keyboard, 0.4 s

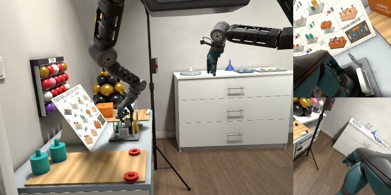R 327 152 1186, 0 100 0, 7 0 100, 96, tips 15 -12 123, 21 106 124, 4 106 125, -13 107 122. L -139 412 1276, 13 99 -1, 97 -12 22, 18, tips 16 -23 124, 16 -68 125, 7 -45 63, -10 -42 56. Base. Camera 476, -1 22 98, 100 6 0

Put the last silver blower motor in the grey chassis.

L> d3 f4 w2 k1 j7 x15
